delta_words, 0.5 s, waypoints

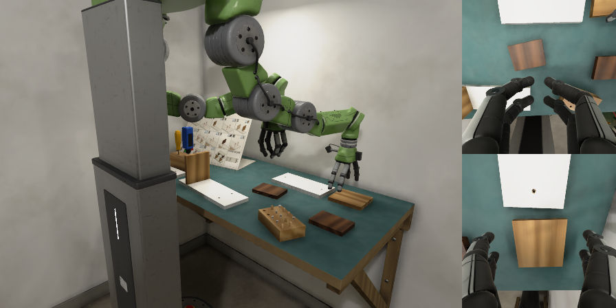R 450 435 1093, 0 100 0, 70 0 71, 126, tips 19 -79 144, 18 79 144, -18 79 144, -18 -79 144. L 160 314 1093, 0 100 0, 64 0 -77, 15, tips 18 16 146, 18 -16 146, -18 -16 146, -18 16 146. Base. Camera 503, 0 28 96, 100 0 0

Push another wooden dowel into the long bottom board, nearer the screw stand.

R left 4 down 3 away 6t500500500i500500500m500500500r500500500 L left 1 close 1t500500500i500500500m500500500r500500500 B500500500
